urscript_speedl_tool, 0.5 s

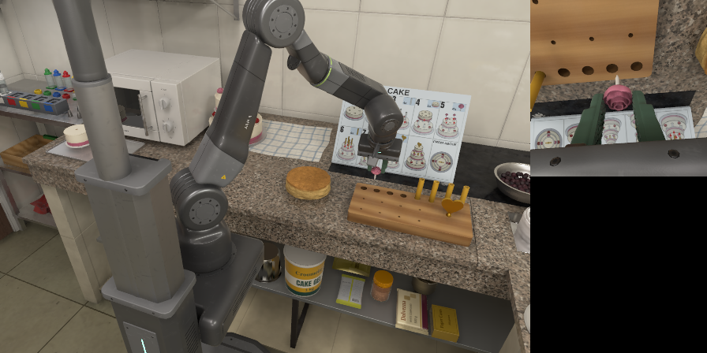R 326 597 972, 15 91 39, -94 0 35, 27. Base. Camera 743, 0 54 84, 100 1 0

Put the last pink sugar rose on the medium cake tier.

speedl(in_tool([-0.126, 0.267, 0.001, 0.00, 0.00, 0.00]), a=5)
rq_move(205)
set_base([0.000, 0.000, 0.000])
